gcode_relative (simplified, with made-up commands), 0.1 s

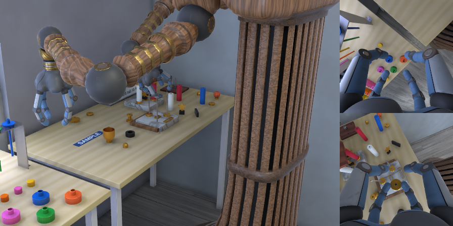R 516 -90 192, -10 -61 -78, -51 71 -49, 56, tips 0 -42 179, 42 0 179, 0 34 178, -40 2 179. L 446 561 268, 0 0 -100, 0 -100 0, 69, tips 0 45 179, 44 0 179, 0 -44 179, -44 0 179. Base. Camera -778 1442 874, 58 -72 -37, -77 -63 2

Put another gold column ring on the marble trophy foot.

T1 G91 G1 X-0.6 Y-0.2 Z-3.8 A0.0 B0.0 C0.0 S41.0
T2 G91 G1 X0.0 Y0.0 Z0.0 A0.0 B0.0 C0.0 S69.7
